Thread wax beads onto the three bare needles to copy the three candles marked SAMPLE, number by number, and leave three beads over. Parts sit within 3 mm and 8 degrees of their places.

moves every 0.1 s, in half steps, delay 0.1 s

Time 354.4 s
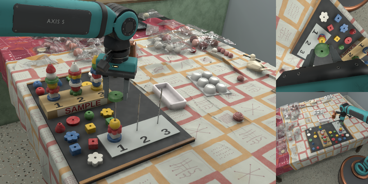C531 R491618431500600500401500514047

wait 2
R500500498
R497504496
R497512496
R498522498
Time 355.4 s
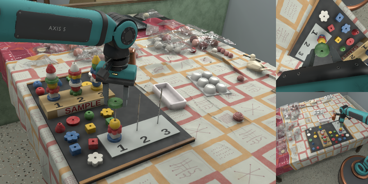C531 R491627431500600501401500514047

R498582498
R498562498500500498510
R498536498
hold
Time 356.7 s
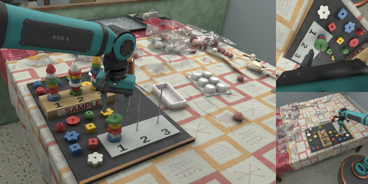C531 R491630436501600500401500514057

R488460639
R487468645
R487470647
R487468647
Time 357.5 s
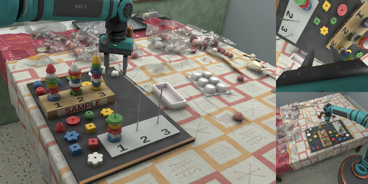C531 R488619481500600500401500514051

R487492643
R487514641
R488542635
R489566629500500500497
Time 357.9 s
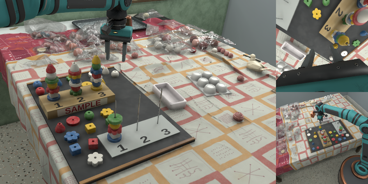C531 R486618503500600500401500514051

R488580623
R490588621502500500497
R489590619502500500500
R491588615
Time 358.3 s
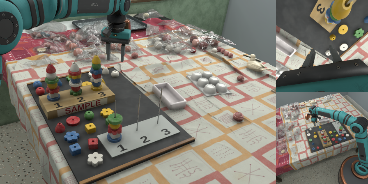C531 R484631523500600500401500514046

R491582606
R491574590
R493558564
R495544537
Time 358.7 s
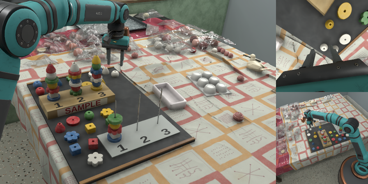C531 R483644539500600500401500514046

R496524517
R499512504
hold
hold
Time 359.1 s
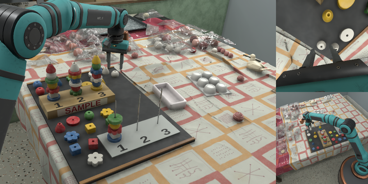C531 R483648543500600500401500514046

hold
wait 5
R499508496
R501522496
R501538496
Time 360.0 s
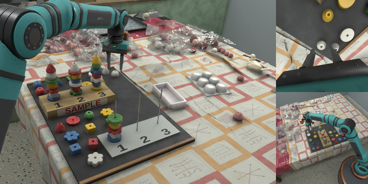C531 R483649543500600500401500514046

R502546498
R500542498
R498532498
R498518498
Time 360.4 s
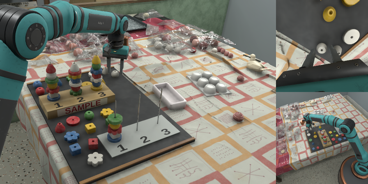C531 R484656543500600500401500514046

hold
hold
R500498498500500500479
hold
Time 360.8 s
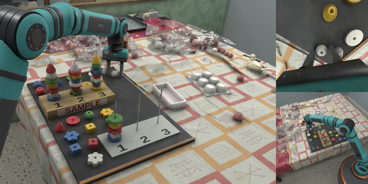C531 R483658543500600500401500514046

hold
hold
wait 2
R499476496
R500454486
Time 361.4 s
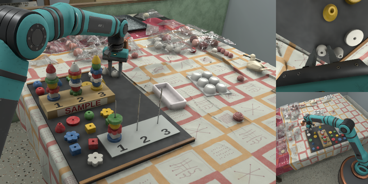C531 R483658543500600500401500514034

R501430455
R504418419
R506412388
R507414372
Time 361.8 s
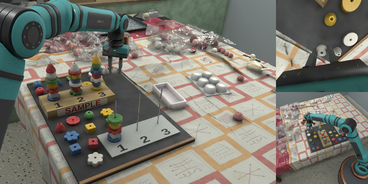C531 R484649536500600500401500514034

R508418365
R508422363
R509428359
R509434355
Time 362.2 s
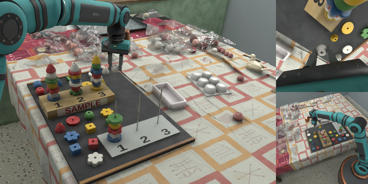C531 R485636515500600501401500514032

R508442351
R510450349
R510456347
R509458345
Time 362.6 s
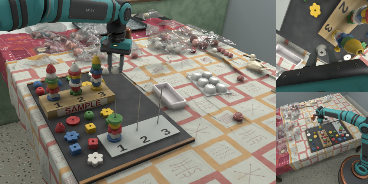C531 R487628493500600501401500514032

R509458345
R509458345
R509460345
R510460347
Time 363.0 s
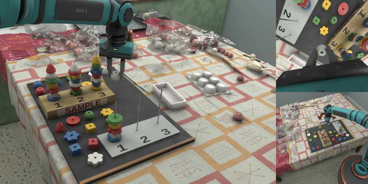C531 R489622469500600501401500514032

R510460347
R510462349
R509468357
R508478374
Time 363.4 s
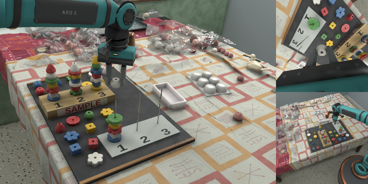C531 R490616446500600501401500514032

R507492408
R503506441
R502510471
hold
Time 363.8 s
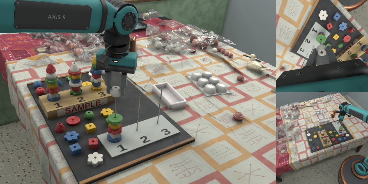C531 R491615432500600501401500514032

hold
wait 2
R498500498
R498504498
R498512498
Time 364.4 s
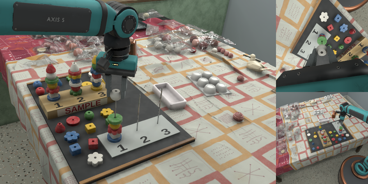C531 R491616431500600500401500514032

R498520498
R498534498
R498548498
R498566498
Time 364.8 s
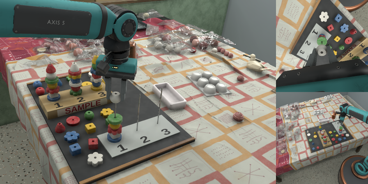C531 R491620431500600500401500514032

R500578498
R500572498
R500556498500500500513
R498532498
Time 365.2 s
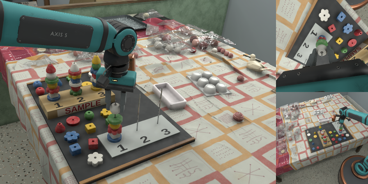C531 R491631431500600500401500514033

R498514498
hold
hold
hold
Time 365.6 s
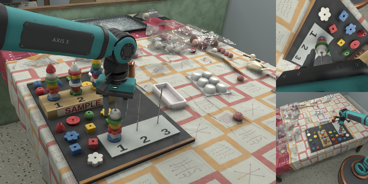C531 R491634431500600500401500514045

hold
hold
hold
hold
R498500498
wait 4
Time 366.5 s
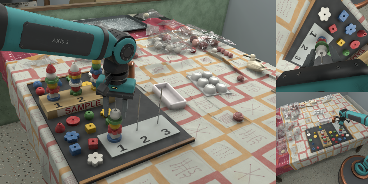C531 R491635431500600500401500514045

R500476498
R498450498
R494410499
R482384501
R451394507
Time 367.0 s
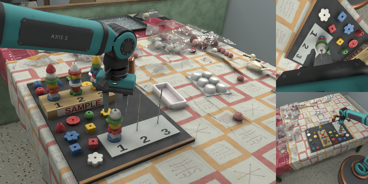C531 R491627431500600500401500514045

R415424513
R391484518
R380536520
R380574520
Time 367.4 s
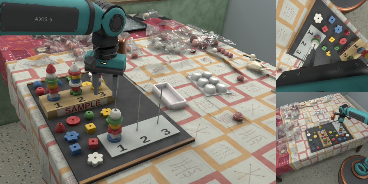C531 R479617433500600500401500514045

R380594520500500500497
R381602518502500500497
R383604517
R389600516
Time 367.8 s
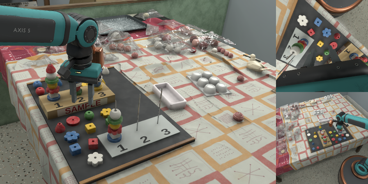C531 R460631437501600500401501514042

R399592515
R423578511500500502500
R449562508
R474538502
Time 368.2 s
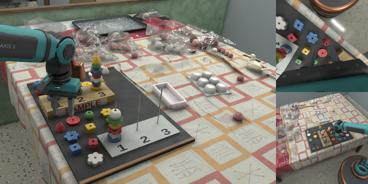C531 R446645439501600500401501514042

R488520500
hold
hold
hold
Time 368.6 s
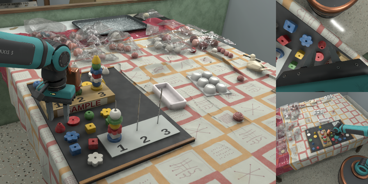C531 R444649439500600500401500514042

hold
R498514498
R498528498
R500546498
R500552500
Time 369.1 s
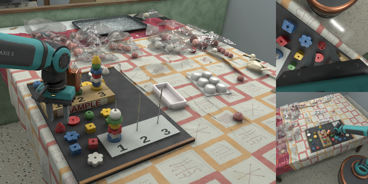C531 R444651439500600500401500514042

R500548500
R498536498
R498522498
hold
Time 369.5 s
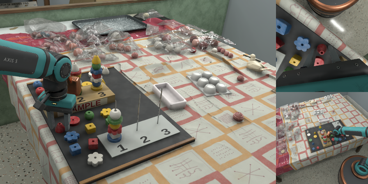C531 R444659439500600500401500514042

hold
R500498498500500500481
hold
hold
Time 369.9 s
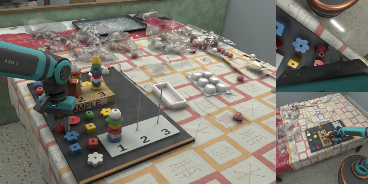C531 R444659439500600500401500514033

hold
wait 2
R500482498
R504462497
R527432494
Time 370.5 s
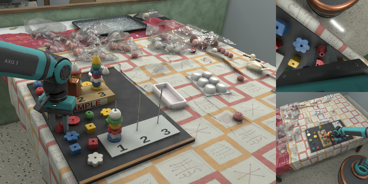C531 R444658439500600500401500514033

R553412490
R577402485
R590400483
R598400479
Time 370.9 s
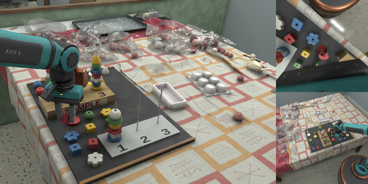C531 R454644438499600500401499514033

R602400479500500498500
R602400479
R604400479
R606402478
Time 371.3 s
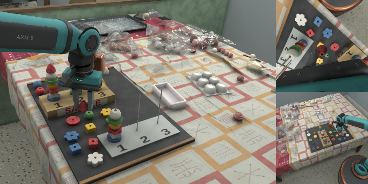C531 R470629435500600501401500514033

R606410478
R602430479
R594454480
R569482486
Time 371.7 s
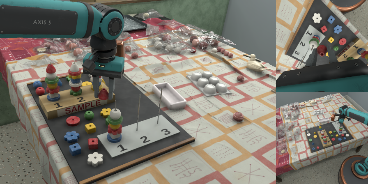C531 R486617432500600501401500514033

R541500492
R519508495
hold
hold
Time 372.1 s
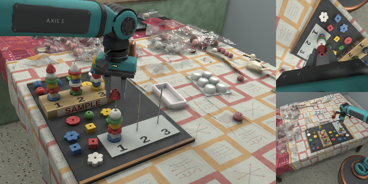C531 R491617431500600500401500514033

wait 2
R497502496
R499506496
R499512496
R499522496
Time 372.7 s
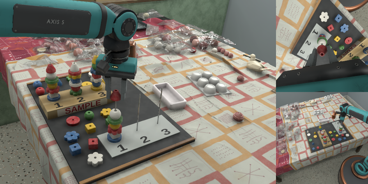C531 R491618431500600500401500514033

R498536498
R498548498
R500550498
R500546498500500500510
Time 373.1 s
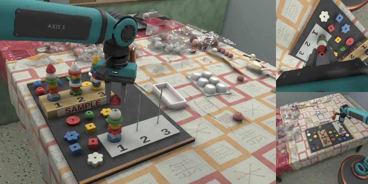C531 R491624431500600500401500514033

R500530498500500500509
hold
R498504498
hold
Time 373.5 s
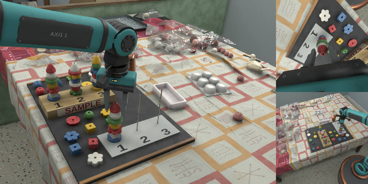C531 R491629430500600500401500514042

hold
hold
R500480498
R498458500
R488428518498502500500
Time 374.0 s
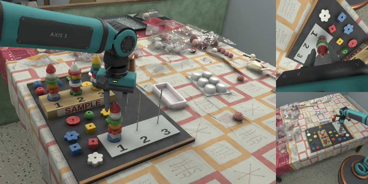C531 R491628430500600500401500514042

R475410538496504501503
R458418571494506501500
R443438595490508501500
R432462613488510502500
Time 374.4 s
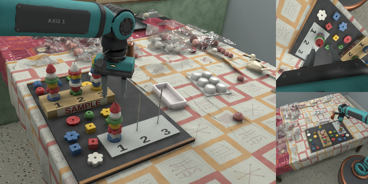C531 R488616437500600498401500516045

R427474622488512502500
R425480624488512504500
R424482627488512504503
R424482627488512504500
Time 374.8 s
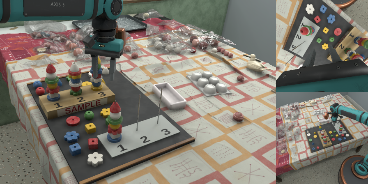C531 R477612456499600491402501522045

R424482627488512504500
R424484627488512504500
R426486626489512506500
R426492626489512506500
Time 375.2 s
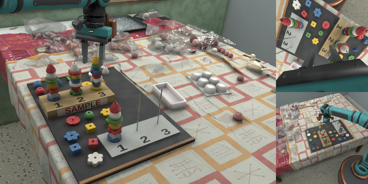C531 R465609476496599485404501528048

R425498624489512506503
R427518620489512506500
R430540613489512506500
R437566604490510503500
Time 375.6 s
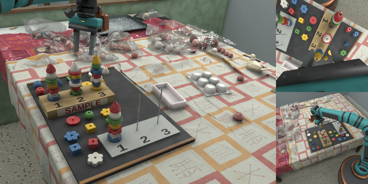C531 R454610495493597478406500534051

R441586596492510503500
R446600589492508503500
R448606585493508505503
R450608584493508505500
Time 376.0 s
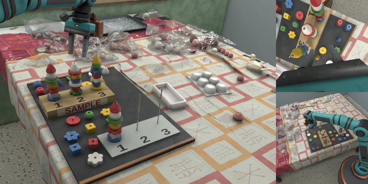C531 R445624511490596474408501539051

R450606582493508505500
R455598575494508503500
R461586564494506503500
R472568545
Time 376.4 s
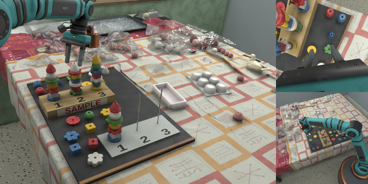C531 R438640524486594470409500542054

R483550525
R491528509
hold
hold
